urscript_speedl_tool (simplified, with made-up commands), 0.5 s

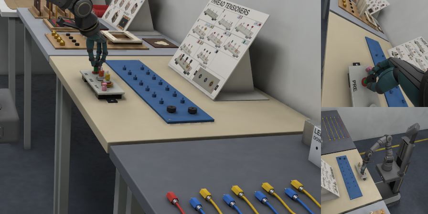R -171 404 1645, 0 100 0, 53 0 84, 17, tips 9 25 104, 21 53 105, 5 55 106. Base. Camera 470, 3 31 95, 100 -8 0

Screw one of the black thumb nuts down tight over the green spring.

speedl(in_tool([0.001, 0.001, 0.003, -0.01, 0.01, 0.99]), a=5)
rq_move(251)
set_thumb([0.003, -0.001, 0.001])
set_index([0.000, 0.000, 0.000])
set_middle([-0.001, -0.003, -0.003])
set_base([0.000, 0.000, 0.000])
